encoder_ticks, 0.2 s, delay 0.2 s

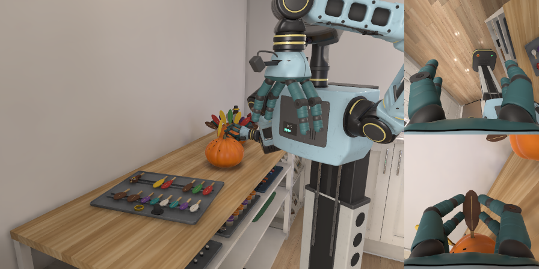R joints -30 14 125 57 108 -68 62, -144 -753 144, 52 -85 -1, -34 -20 -92, 21, tips 19 -18 130, 19 18 130, -19 21 130, -19 -21 131. L joints 150 39 -127 85 -48 102 -55, 448 239 458, 0 0 -100, 0 -100 0, 112, tips 19 66 131, 19 -66 131, -19 -66 131, -19 66 131. Torso joints 760. Base. Camera 907 668 587, -51 -82 -25, -85 53 -1
1705,2212,3468,2697,3278,1275,2758,21,19,-18,130,19,18,130,-19,21,130,-19,-21,131,3759,2495,608,3016,1505,3207,1426,112,19,66,131,19,-66,131,-19,-66,131,-19,66,131,760,0,0,2048

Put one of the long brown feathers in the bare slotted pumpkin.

1729,2190,3459,2736,3273,1282,2764,6,19,-9,127,19,0,123,-19,-2,120,-19,3,120,3759,2495,608,3016,1505,3207,1426,112,19,66,131,19,-66,131,-19,-66,131,-19,66,131,760,0,0,2048
